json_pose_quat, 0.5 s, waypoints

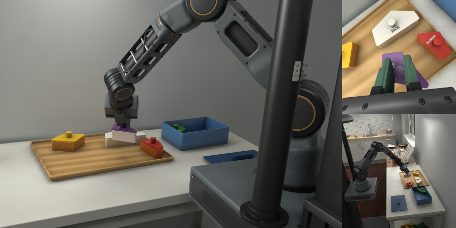R 550 242 136, 61 -28 -74, -42 -91 1, 20. Base. Camera -546 606 493, 87 -42 -28, -42 -91 7
{"arm": {"position": [0.550, 0.242, 0.136], "rotation": [0.081, 0.912, -0.197, 0.350], "gripper": 0.020}, "base": [0.000, 0.000, 0.000]}

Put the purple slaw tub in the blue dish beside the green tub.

{"arm": {"position": [0.571, 0.164, 0.155], "rotation": [-0.036, 0.942, 0.094, 0.320], "gripper": 0.014}}
